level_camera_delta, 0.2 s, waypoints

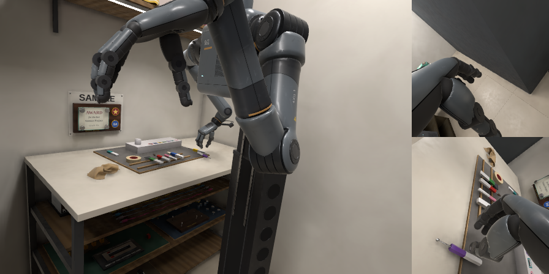R 24 319 1328, -9 98 16, -84 1 -54, 24, tips 17 27 124, 25 67 125, 6 67 125, -13 40 66. L -82 18 345, -1 100 0, 89 1 45, 96, tips 17 13 122, 29 -106 123, 6 -107 125, -18 -107 121. Base. Camera 402, 2 20 98, 99 -11 0

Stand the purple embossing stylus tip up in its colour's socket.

R511521506497493498501t500500500i500499500m500500500r500500499 L500500500t500500500i500500500m500500500r500500500 B500500500
